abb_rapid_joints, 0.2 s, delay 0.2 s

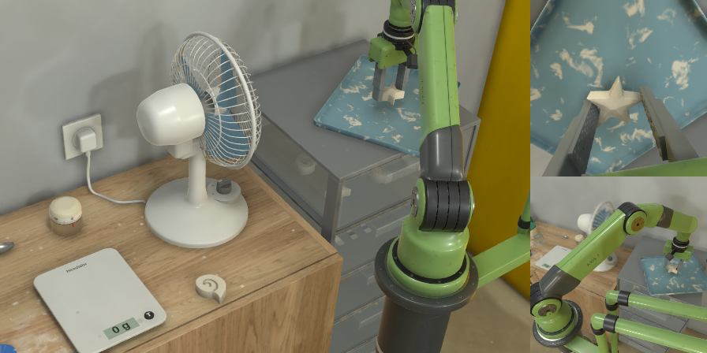R joints 35 54 63 -21 75 -55, 440 -304 182, -1 0 -100, 2 100 0, 51. Camera -658 848 1205, 62 -47 -63, -57 -82 5
MoveAbsJ [34.7,53.7,62.7,-21.2,75.5,-54.5], vmax, fine, tool0;
g_MoveTo 50.7;

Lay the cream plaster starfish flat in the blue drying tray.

MoveAbsJ [35.5,58.7,55.8,-21.9,77.2,-55.9], vmax, fine, tool0;
g_MoveTo 37.6;
